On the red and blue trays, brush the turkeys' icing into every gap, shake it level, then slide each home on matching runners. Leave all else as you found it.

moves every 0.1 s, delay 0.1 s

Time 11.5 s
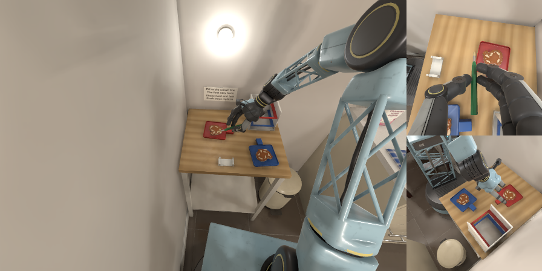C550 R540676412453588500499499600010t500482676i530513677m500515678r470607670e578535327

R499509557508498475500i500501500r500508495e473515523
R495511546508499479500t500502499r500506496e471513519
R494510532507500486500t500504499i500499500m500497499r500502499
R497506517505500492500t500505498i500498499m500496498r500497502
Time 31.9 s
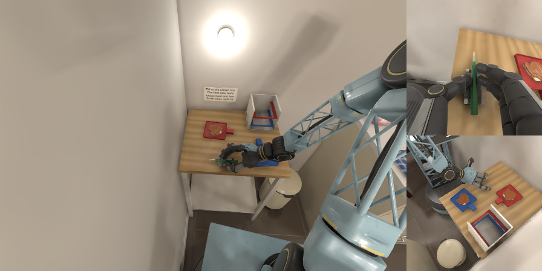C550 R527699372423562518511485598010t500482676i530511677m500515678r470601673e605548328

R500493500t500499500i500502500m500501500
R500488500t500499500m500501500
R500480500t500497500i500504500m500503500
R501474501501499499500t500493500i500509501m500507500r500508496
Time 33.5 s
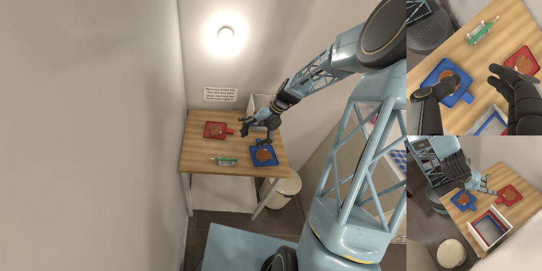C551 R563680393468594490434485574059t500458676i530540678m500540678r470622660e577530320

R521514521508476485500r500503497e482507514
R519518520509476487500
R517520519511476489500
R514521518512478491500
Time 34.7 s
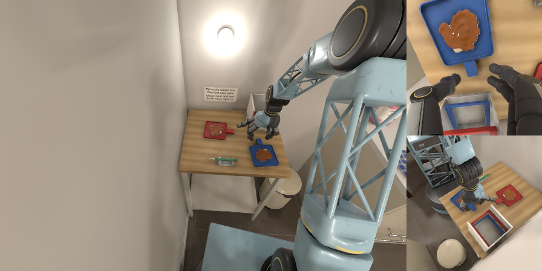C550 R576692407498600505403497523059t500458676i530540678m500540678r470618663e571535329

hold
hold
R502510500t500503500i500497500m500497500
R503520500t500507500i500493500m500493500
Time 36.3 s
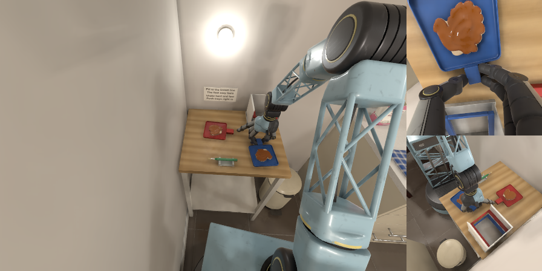C550 R577700407498600505403497523026t500476674i530516675m500524678r470615665e572539333

Rr500492505
Rr500492505
hold
Rr500494503
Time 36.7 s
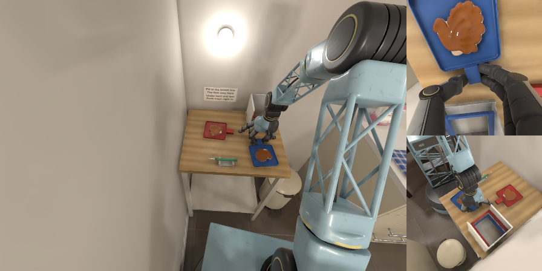C550 R577700407498600505403497523026t500476674i530516675m500524678r470606671e572539333

Rr500494503
hold
Rr500495502
Rr500495502
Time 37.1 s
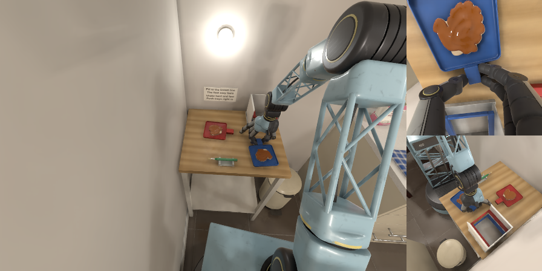C550 R577700407498600505403497523026t500476674i530516675m500524678r470600674e572539333

R499500501
R496498508
R497496511
R522496488
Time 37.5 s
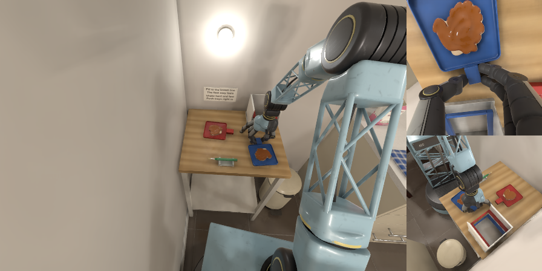C550 R576700409498600505403497523025t500476674i530516675m500524678r470596676e572540334

R546498463
R520498483
R472499525
R476501519
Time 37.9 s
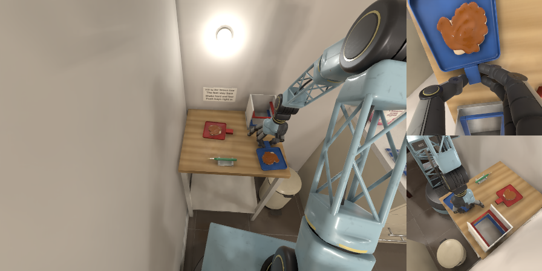C550 R582699404497600506403496523025t500476674i530516675m500525678r470595676e576537331

R525500478e510493489
R529497477
R481498518
R469501525
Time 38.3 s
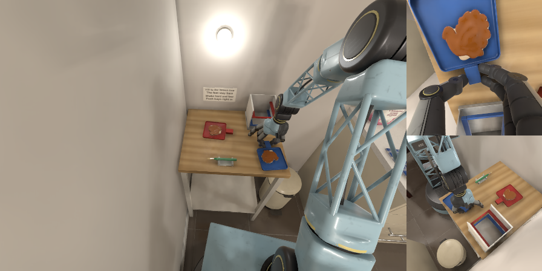C550 R583699404497600506403496524025t500476674i530516676m500525678r470595676e575538331

R513501486
R533498472
R494499508
R470500527
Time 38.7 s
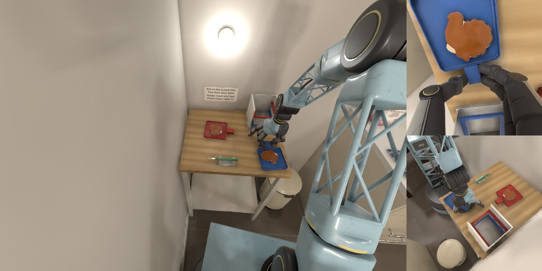C550 R584699403497600506403496524025t500476674i530516676m500524678r470595676e576537331

R499501496
R529498473
R506498499
R474501527e479509515
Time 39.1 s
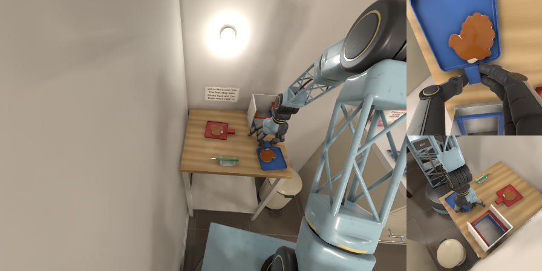C550 R586699402498600505403497524025t500476674i530516676m500524678r470595676e578537330

R490501505e493501503
R525500473
R513497490
R477500525
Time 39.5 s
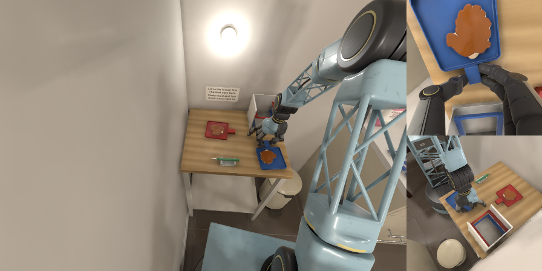C551 R588698401499600505403497524025t500476674i530516676m500524678r470595676e580537330

R486501512t500523491i500488495m500475490r500499500
R521500476
R518498484
R481500522
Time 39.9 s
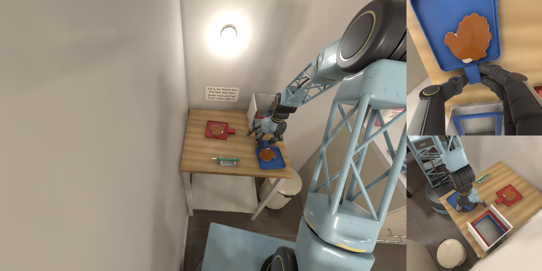C551 R589698400499600505403498524025t500476674i530516676m500524678r470594676e580537330

R482502518
R516500480e510493489
R522497478e509493490
R485499517e485506510
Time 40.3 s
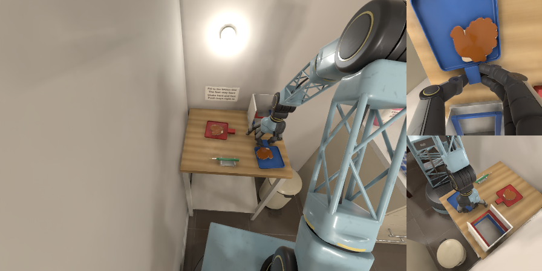C551 R588698401499600505403498524025t500476675i530516676m500524678r470594676e580538330

R476502523e483507513
R508501487e508495493
R526498474e515492488
R495498509e493504505
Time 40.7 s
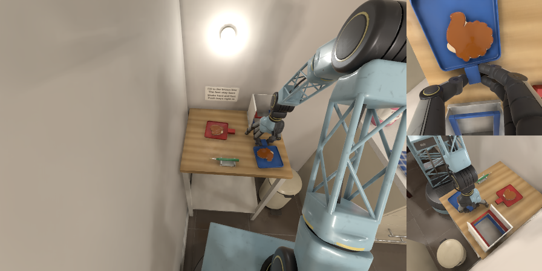C551 R587699401499600505403498524025t500476675i530516676m500524678r470594676e579538330

R474501526e482509513
R498500496e501498497
R526499473
R505498500
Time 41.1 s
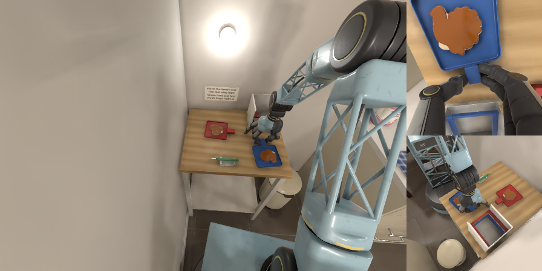C551 R586699402499600504403498524025t500476675i530516675m500524678r470594676e578538330

R474501527
R490501505
R531499468
R544497464
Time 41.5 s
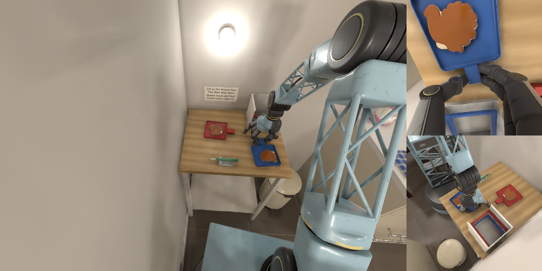C551 R585699403499600504403498524025t500476675i530516675m500524678r470594676e578538331

hold
R501501500
hold
hold
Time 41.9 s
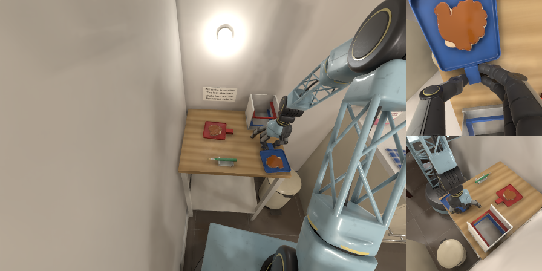C551 R590699398498600505403497523025t500476675i530516675m500524678r470594676e582536327

R499500503
R471500525
R451500542
R481500515e485504509
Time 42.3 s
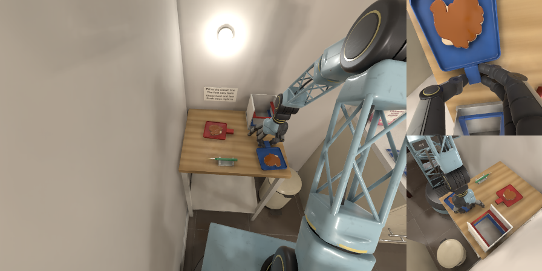C550 R582699405498600505403496523025t500476675i530516675m500524678r470594676e578537330

R528499474e513491487
R523497480e511494490
R477499522e486507511
R472502522
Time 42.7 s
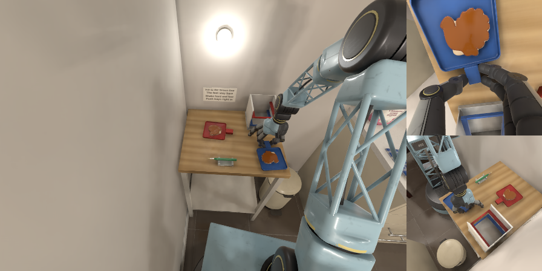C550 R583699404497600506403496524025t500476675i530516675m500524678r470594676e575537331

R519500481
R531497474
R487498514
R468501526
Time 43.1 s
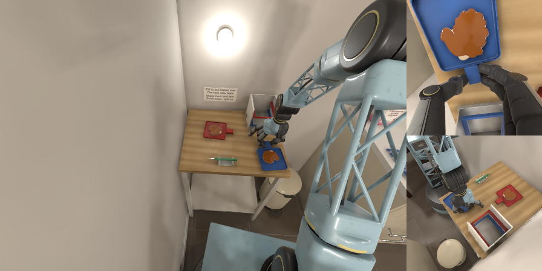C550 R584699403497600506403496524025t500476675i530516675m500524678r470594676e575537331

R506501490
R533498472
R501499504
R472501527
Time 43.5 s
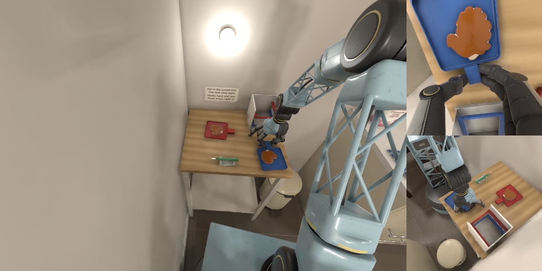C550 R586699402498600506403496524025t500476675i530516675m500524678r470594676e577537330

R493501500
R527499473e513492487
R510498495
R476500526
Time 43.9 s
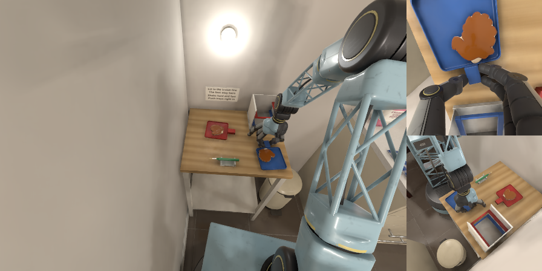C550 R588699401498600505403497524025t500476675i530516675m500524678r470594676e579537330

R487501508
R523500474
R516498487
R479500524
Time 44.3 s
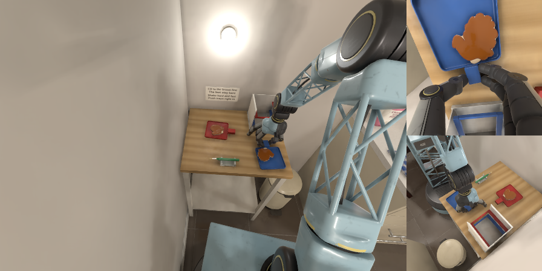C551 R588698400499600505403498524025t500476675i530516675m500524678r470594676e580537330

R484502515
R519500477
R520497480
R483499520e483506512
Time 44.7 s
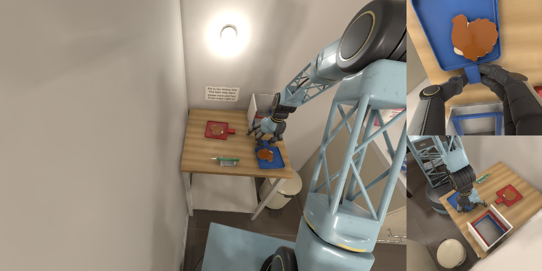C551 R589698400499600505403498524025t500476675i530516675m500524678r470594676e580537330

R479502521e482506512
R513501483e508494491
R524498475
R490498513
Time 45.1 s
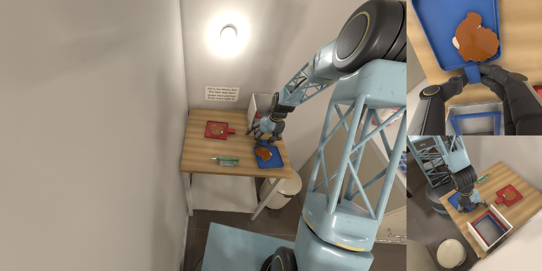C551 R588699401499600505403498524025t500476675i530516675m500524678r470594676e579538330

R475501525
R504501492
R535495466499500500500
R527486481498500502500
